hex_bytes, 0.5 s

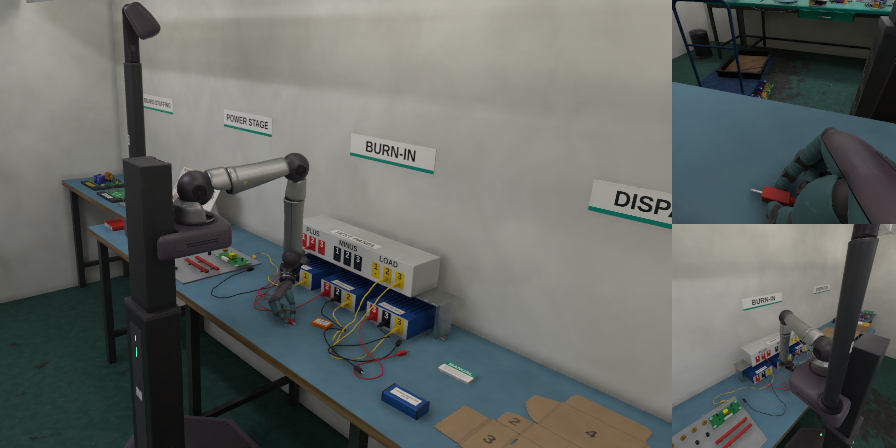R -117 871 1676, 39 82 -42, -73 0 -68, 4, tips 15 33 124, 15 60 126, 6 43 74, -10 40 66, -22 39 60. Base. Camera 887, 2 29 96, 100 -5 0

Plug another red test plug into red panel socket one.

8747FA75E800800800FFF8148AE7C68237497BB8017FD7E38008007D98038067E3800800800
